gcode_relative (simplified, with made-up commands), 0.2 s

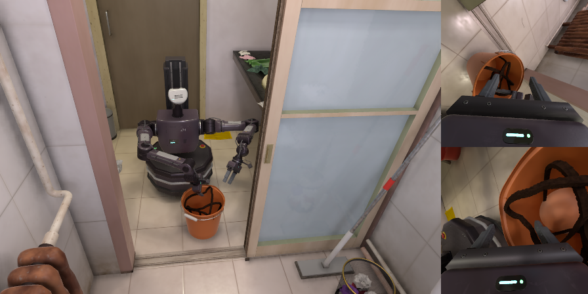R 431 146 277, -40 38 -83, 85 -19 -49, 87. L 535 287 415, 48 -49 -73, 51 -52 69, 66. Camera 1818 22 1556, -82 13 -56, 13 99 4

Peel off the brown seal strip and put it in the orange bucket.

T1 G91 G1 X1.3 Y-1.6 Z10.7
